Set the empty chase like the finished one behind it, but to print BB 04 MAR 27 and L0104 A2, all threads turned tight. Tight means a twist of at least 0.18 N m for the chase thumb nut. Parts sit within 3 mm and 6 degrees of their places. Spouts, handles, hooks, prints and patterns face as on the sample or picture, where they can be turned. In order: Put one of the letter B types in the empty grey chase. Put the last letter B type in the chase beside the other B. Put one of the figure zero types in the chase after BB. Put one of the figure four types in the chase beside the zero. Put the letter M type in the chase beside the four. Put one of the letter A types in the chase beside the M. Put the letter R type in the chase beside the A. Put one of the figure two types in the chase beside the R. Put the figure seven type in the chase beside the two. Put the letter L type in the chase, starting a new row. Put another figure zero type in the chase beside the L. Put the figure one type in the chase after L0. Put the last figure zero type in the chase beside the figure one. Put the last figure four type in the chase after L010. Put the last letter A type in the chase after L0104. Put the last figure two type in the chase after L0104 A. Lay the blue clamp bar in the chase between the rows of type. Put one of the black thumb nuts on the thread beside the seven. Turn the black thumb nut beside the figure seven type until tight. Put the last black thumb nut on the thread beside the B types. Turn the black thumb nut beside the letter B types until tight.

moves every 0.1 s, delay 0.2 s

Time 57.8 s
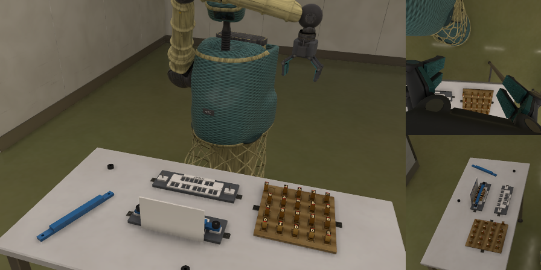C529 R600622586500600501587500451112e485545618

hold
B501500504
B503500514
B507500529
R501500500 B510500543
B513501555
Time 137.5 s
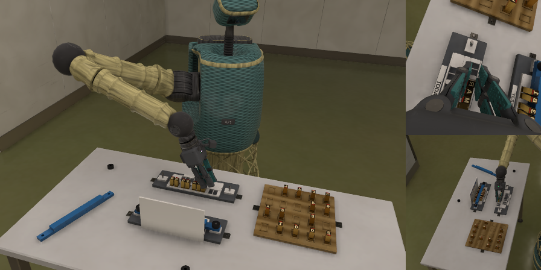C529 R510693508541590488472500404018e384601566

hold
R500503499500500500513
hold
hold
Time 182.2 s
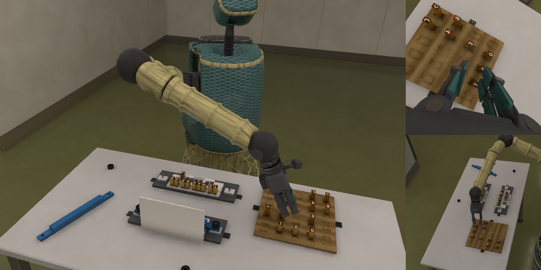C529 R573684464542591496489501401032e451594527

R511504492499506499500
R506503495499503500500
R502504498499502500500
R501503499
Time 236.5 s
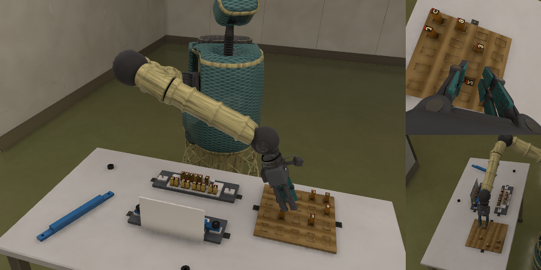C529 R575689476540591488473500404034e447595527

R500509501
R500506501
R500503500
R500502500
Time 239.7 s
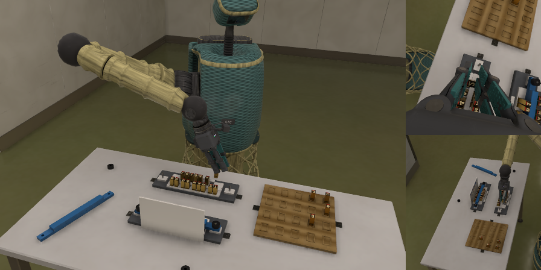C529 R521681516541590488474500403018e391592564

R496513502
R499511501
R500510501
R500510500
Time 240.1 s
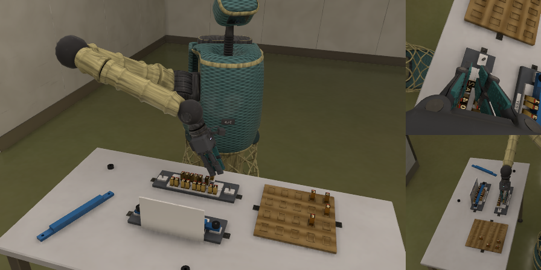C529 R518686518541591489474500403018e388595566

R500508500
R500505500
R500502500
hold
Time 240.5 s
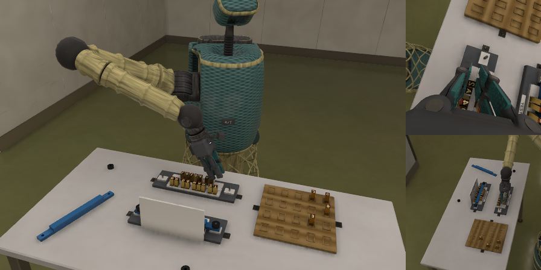C529 R518690518541591489474500403018e388596565

hold
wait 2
R500501501500501500500
R499502501
R499503500500501500500
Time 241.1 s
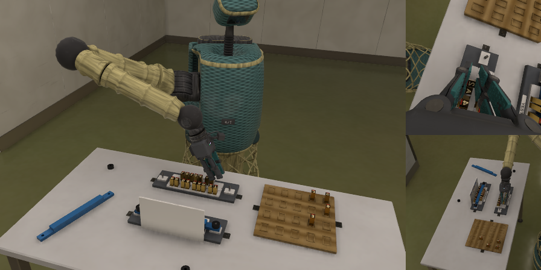C529 R518691518541591489474500404018e388596564

R500504500
R501505501
R501504501
R501503501
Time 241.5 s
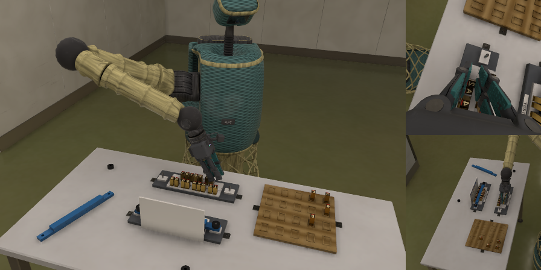C529 R517692518541591488472500404018e388596564

R501502501501500500500
hold
hold
R500502501500500500513
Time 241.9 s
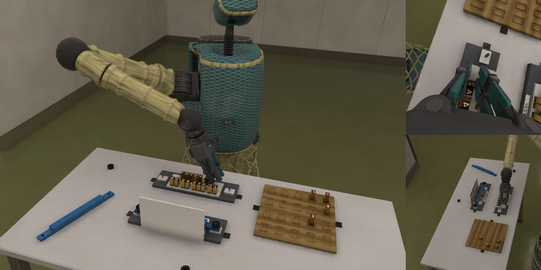C529 R517693518540591488473500404018e389596564

hold
R501501501501500500500
hold
R500497501
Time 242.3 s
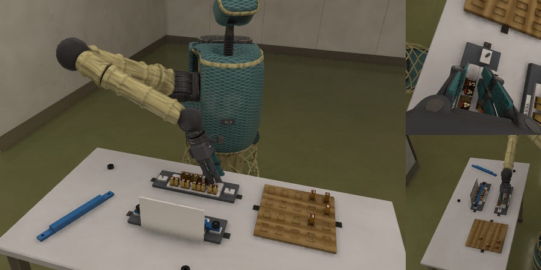C529 R517694518540591488473500404031e389596564

R500493501
R500487500
R498481500500499500500
R493483499500497501500
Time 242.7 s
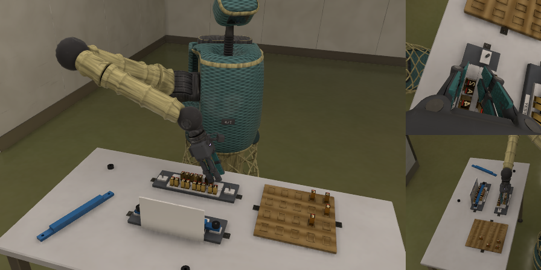C529 R517692518541591489472500404031e388596564

R487490497500495502500
R479496495501492503503
R470499494501489504503
R460500493501486505500
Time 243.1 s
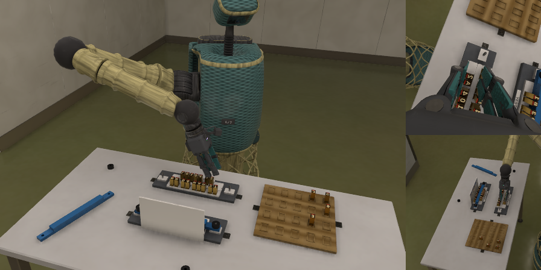C529 R513686517539592491478500402032e385596568

R453500491500483506500
R447500490500480508503
R441500489500478509500
R438500488499477509500
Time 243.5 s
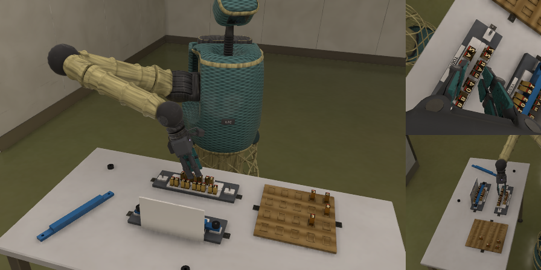C529 R495685514534594500500500400036e376605575

R436501488498477509500
R436501489497477510504
R435500489496476510500
R436499489495476509500
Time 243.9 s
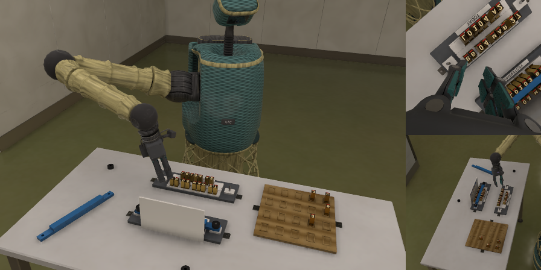C529 R468686509521597507534500406040e367613584

R438500490495478508500
R444501491495480508504
R451500491495482507500
R460502493496485505500
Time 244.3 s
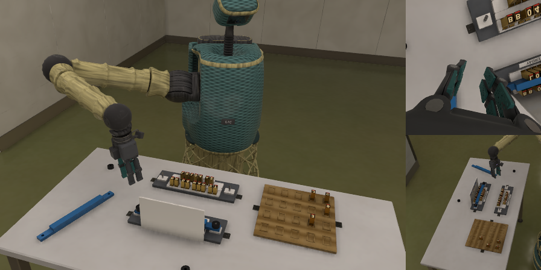C529 R441686505509599506563499423044e360621594

R468507495497488504500
R477510496497491504500
R485510497498494503500
R492508498499497502500
